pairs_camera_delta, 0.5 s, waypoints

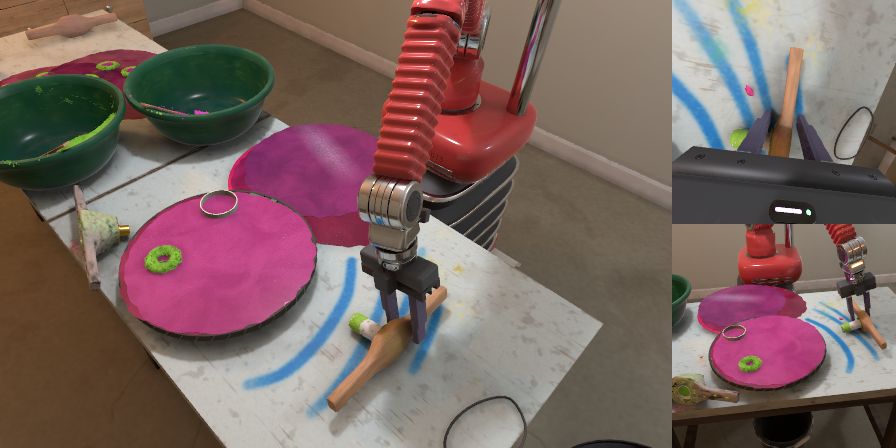R 126 186 878, 17 80 57, 69 32 -65, 48. Camera 782, 1 -71 -70

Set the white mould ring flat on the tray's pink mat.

position x=-13 y=-44 z=-27 grip=+6
